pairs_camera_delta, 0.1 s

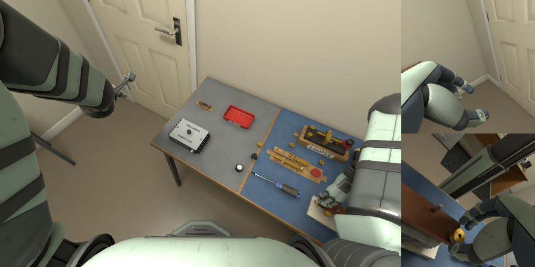R 447 230 631, -3 52 85, -75 55 -36, 28, tips 12 19 104, 19 59 105, 6 60 105, -8 34 55. L -263 -135 574, 19 -1 98, 81 57 -15, 18, tips 13 -18 105, 13 -61 106, 6 -37 62, -9 -34 55. Base. Head 0 58. Camera 746, 0 -53 -85

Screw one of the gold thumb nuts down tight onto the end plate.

R: position x=-1 y=-2 z=+1 rotation rx=+0.0 ry=+0.1 rz=+0.0 grip=-1 thumb thumb_x=+0 thumb_y=+0 thumb_z=+0 index index_x=+0 index_y=-1 index_z=+0 middle middle_x=+0 middle_y=+0 middle_z=+0 ring ring_x=+0 ring_y=+0 ring_z=+0 | L: position x=-1 y=+0 z=+1 rotation rx=+0.0 ry=+0.1 rz=-0.1 grip=+1 thumb thumb_x=+0 thumb_y=+0 thumb_z=+0 index index_x=+0 index_y=-1 index_z=+0 middle middle_x=+0 middle_y=+0 middle_z=+0 ring ring_x=+0 ring_y=+0 ring_z=+0 | base forward=+0 left=+0 turn_left=+0.0 | head pan=-0.1 tilt=-0.1
